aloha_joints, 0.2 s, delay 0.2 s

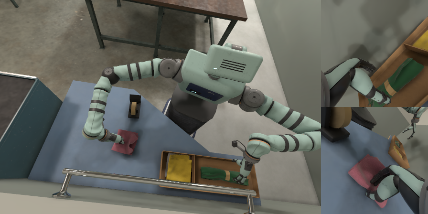R joints 68 77 -55 79 149 -94 -59, 541 -347 15, 1 -7 -100, -16 98 -7, 20, tips 13 23 104, 17 55 105, 4 57 105. L joints 91 98 -64 142 95 -96 117, 461 274 142, 0 0 -100, -96 -27 0, 74, tips 13 4 104, 18 -82 106, 4 -83 105. Torso joints 122. Base. Camera 658 -135 875, -44 -7 -90, -37 92 11
[1.595, 1.710, -1.123, 2.481, 1.665, -1.672, 2.035, 0.92, 0.013, 0.004, 0.104, 0.018, -0.082, 0.106, 0.004, -0.083, 0.105, 1.190, 1.337, -0.962, 1.380, 2.601, -1.640, -1.030, 0.25, 0.013, 0.023, 0.104, 0.017, 0.055, 0.105, 0.004, 0.057, 0.105, 0.122, 0.000, 0.000, 0.000]

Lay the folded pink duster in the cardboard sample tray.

[1.596, 1.709, -1.123, 2.480, 1.666, -1.673, 2.035, 0.92, 0.013, 0.004, 0.104, 0.018, -0.082, 0.106, 0.004, -0.083, 0.105, 1.188, 1.334, -0.961, 1.361, 2.604, -1.650, -1.041, 0.50, 0.012, 0.014, 0.105, 0.018, 0.070, 0.105, 0.004, 0.068, 0.105, 0.122, 0.000, 0.000, 0.000]
